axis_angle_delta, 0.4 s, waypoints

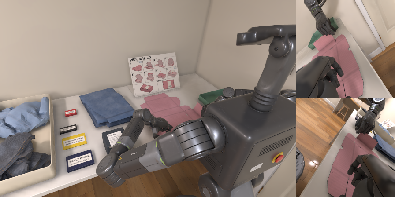R 364 -223 33, 1 14 -99, 3 99 14, 29, tips 16 16 107, 16 78 108, 6 44 75, -10 40 66, -21 39 60. L 361 98 34, 0 -14 -99, -4 99 -14, 29, tips 16 -16 107, 16 -78 108, 6 -43 75, -10 -40 66, -21 -39 60. Base. Camera -253 503 791, 74 -36 -57, -41 -91 5

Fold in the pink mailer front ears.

right position: 0.0 0.2 -0.1; rotation: -0.67 -0.59 -0.45 0.2; thumb: 0.0 0.0 0.0; index: 0.0 0.0 0.0; middle: 0.0 0.0 0.0; ring: 0.0 0.0 0.0; little: 0.0 0.1 0.0
left position: 0.0 -0.1 -0.1; rotation: 0.40 -0.92 0.05 0.2; thumb: 0.0 0.0 0.0; index: 0.0 0.0 0.0; middle: 0.0 0.0 0.0; ring: 0.0 0.0 0.0; little: 0.0 0.0 0.0
base: 0.0 0.0 0.0
